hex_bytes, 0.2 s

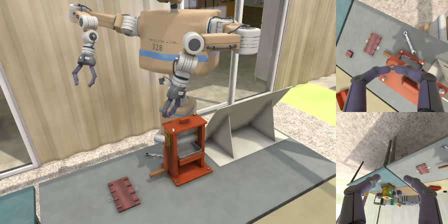R -449 451 1143, -18 84 -50, 97 7 -23, 54, tips 0 -35 146, 0 35 146. L -24 497 855, -33 94 -1, 50 19 84, 7, tips 0 13 130, 0 -11 131. Base. Camera 788, -2 49 87, 100 5 0

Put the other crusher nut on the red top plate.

8017FA80380080080091E80080080080080080073A76B80D7526A6539FFF800800800800800800800800800
